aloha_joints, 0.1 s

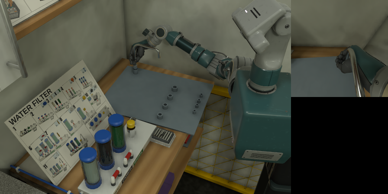R joints 8 57 24 74 67 -67 20, 519 -586 98, 28 44 -85, 79 -61 -5, 0, tips 15 45 122, 24 53 125, 6 53 124, -10 43 56, -22 42 51. Torso joints 712. Base. Camera 277 712 962, 11 -76 -64, -99 -13 -2
[0.142, 0.990, 0.413, 1.284, 1.170, -1.165, 0.343, 0.00, 0.015, 0.045, 0.122, 0.024, 0.053, 0.125, 0.006, 0.053, 0.124, -0.010, 0.043, 0.056, -0.022, 0.042, 0.051, 0.712, 0.000, 0.000, 0.000]

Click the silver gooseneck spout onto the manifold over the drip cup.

[0.150, 0.993, 0.409, 1.266, 1.175, -1.164, 0.330, 0.00, 0.016, 0.050, 0.120, 0.023, 0.050, 0.124, 0.006, 0.051, 0.123, -0.010, 0.043, 0.055, -0.021, 0.041, 0.051, 0.712, 0.000, 0.000, 0.000]
